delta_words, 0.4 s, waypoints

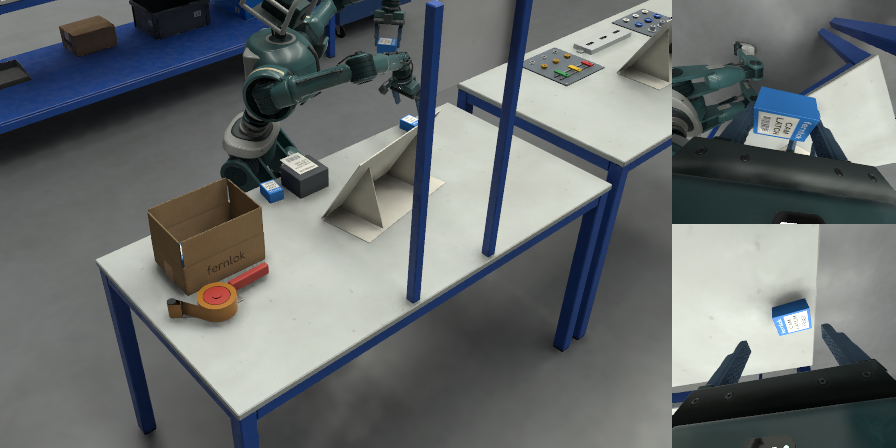R 255 1349 2488, 22 95 23, -69 -1 73, 100. L 186 1215 2725, -6 97 -25, 98 0 -22, 72. Base. Camera 1468, 0 60 80, 100 1 0

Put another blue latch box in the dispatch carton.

R right 16 down 96 away 37 ccw 6 L up 1 close 12 B500500500
